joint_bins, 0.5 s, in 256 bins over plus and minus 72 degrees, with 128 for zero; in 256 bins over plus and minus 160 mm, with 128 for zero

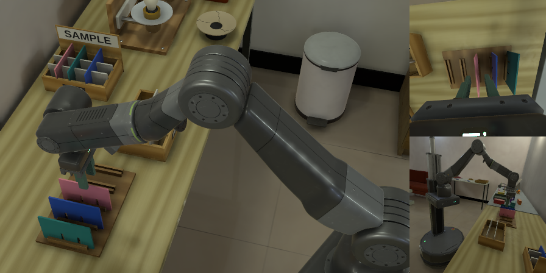R joints -28 56 57 0 67 1, 658 241 126, 0 0 -100, -46 89 0, 31. Torso joints 458. Base. Camera -44 632 1119, 44 -50 -75, -75 -66 1

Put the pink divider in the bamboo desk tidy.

128 134 126 128 124 128 72 128 128 128 128
